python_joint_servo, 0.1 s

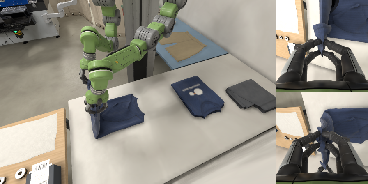R joints 4 -29 57 105 106 150 -6, 430 -266 287, 29 -22 -93, -36 88 -31, 0, tips 18 -10 145, 18 6 143, -18 7 144, -18 -10 145. L joints -30 44 36 20 49 -107 2, 609 -177 288, 5 -33 -94, -44 84 -31, 1, tips 18 9 144, 18 -8 144, -18 -10 145, -18 8 144. Torso joints 838. Base. Camera 913 61 817, -63 -5 -78, -7 100 -1
right.servo_j([0.067, -0.512, 0.989, 1.824, 1.853, 2.616, -0.112])
right.gripper.move(0.000)
right.move_thumb(0.018, -0.010, 0.145)
right.move_index(0.018, 0.006, 0.143)
right.move_middle(-0.018, 0.007, 0.144)
right.move_ring(-0.018, -0.010, 0.145)
left.servo_j([-0.521, 0.769, 0.621, 0.355, 0.852, -1.861, 0.027])
left.gripper.move(0.001)
left.move_thumb(0.018, 0.009, 0.144)
left.move_index(0.018, -0.008, 0.144)
left.move_middle(-0.018, -0.010, 0.145)
left.move_ring(-0.018, 0.008, 0.144)
torso.move(0.838)
base.move(0.000, 0.000, 0.000)

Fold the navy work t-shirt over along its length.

right.servo_j([0.078, -0.503, 0.982, 1.820, 1.865, 2.610, -0.115])
right.move_thumb(0.019, 0.013, 0.131)
right.move_index(0.018, -0.025, 0.123)
right.move_middle(-0.018, -0.025, 0.123)
right.move_ring(-0.018, 0.024, 0.122)
left.servo_j([-0.524, 0.794, 0.593, 0.347, 0.844, -1.848, 0.022])
left.gripper.move(0.000)
left.move_thumb(0.018, -0.014, 0.131)
left.move_index(0.018, 0.025, 0.123)
left.move_middle(-0.018, 0.025, 0.122)
left.move_ring(-0.018, -0.025, 0.122)
base.move(-0.007, 0.016, 0.001)
